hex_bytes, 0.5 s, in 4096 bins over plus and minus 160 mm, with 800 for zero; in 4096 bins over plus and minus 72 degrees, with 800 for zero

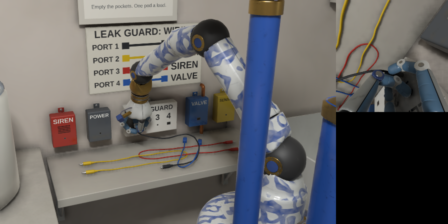R -105 551 1257, -10 96 26, -36 -28 89, 14, tips 0 26 98, 9 -5 124, -8 -5 124. Camera 613, 0 35 94, 100 -1 0

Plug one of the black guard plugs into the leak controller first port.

81176579F800800800E7A800825836800800800800800800
